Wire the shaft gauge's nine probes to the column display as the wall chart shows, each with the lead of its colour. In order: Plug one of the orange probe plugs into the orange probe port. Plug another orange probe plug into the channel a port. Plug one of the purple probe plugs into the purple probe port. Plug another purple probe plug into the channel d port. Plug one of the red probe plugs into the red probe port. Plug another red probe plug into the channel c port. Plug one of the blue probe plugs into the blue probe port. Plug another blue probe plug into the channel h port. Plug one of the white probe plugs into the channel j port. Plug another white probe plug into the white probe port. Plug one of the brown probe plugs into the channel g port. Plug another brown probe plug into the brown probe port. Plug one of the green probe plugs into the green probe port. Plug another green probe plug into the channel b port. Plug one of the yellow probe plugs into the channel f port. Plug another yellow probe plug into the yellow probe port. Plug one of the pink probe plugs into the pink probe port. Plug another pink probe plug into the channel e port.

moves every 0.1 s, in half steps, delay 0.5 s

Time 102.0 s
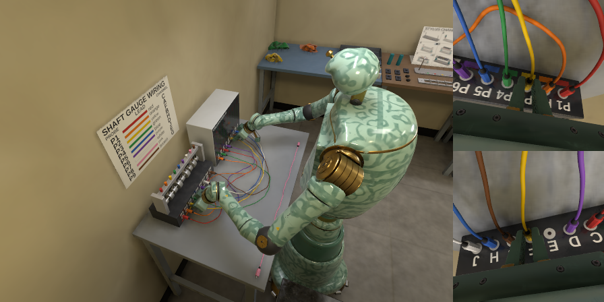C543 R500744534441576525461500408013e604695528 L449741418441577525461500408013e526695347

R503498498500500500514 L503498498500500500514
R503498498500500500510 L503498498500500500510
L503498498
hold
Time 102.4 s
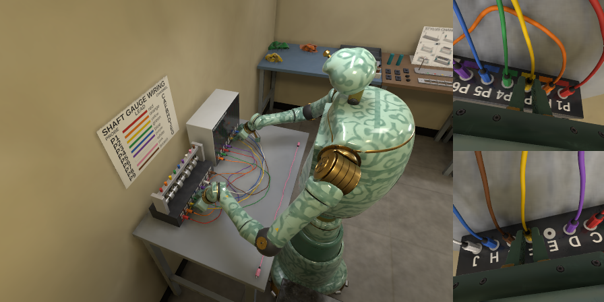C543 R500744534440576525461500408013e605695529 L449741418441576525461500408013e526696346

R502496499 L502498499
R510482497 L507484496
R519468494500502500500 L518468492500496500500
R537462489500516500500 L534458479500484500500e512502480
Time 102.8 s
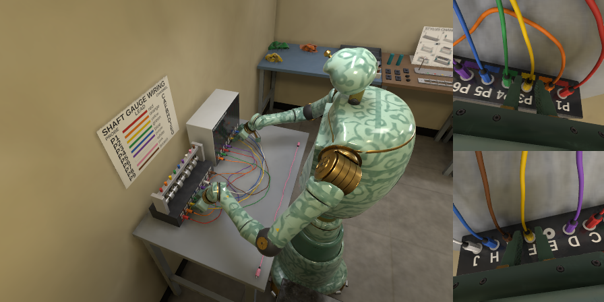C543 R500744533440576525461500408023e605695528 L450741418441576525461500408023e526696346

R552462487500532500500 L547460465500470500500e523510480
R568468487500540500500 L556466448500460500500
R580474488500542500500e539526476 L563474435500458500500
R587484488499542498500e542528472 L566482429498458501500
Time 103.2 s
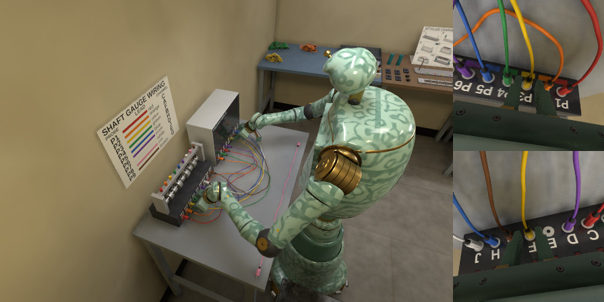C543 R502741533440576525461500408023e606695529 L451739417440576525461500408023e527696345

R590488489499542498500e541530463 L565488427498458501500
R591492491499542498500e543532453 L565492427500458500500
R593494490502542499500e543534446 L566496425500458500500
R593498490502542499500e542534440 L565498423497458499500
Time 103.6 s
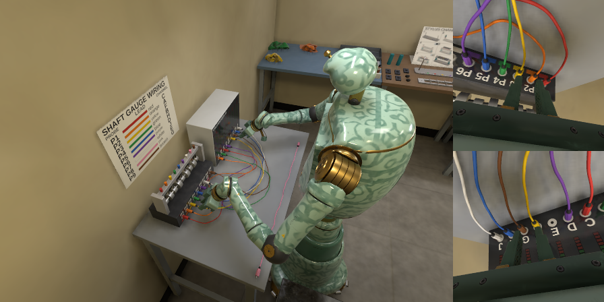C543 R516734530448576539440500420023e614699526 L463731407436577510485501401023e534699339

R594502491501542497500e544532435 L566500425497458499500
R594504491499544498500e543528430 L566502425497458499500
R594504489499544498500e543524426 L565506423498458501500
R594506489501542497500e543518426 L565508423498458501500
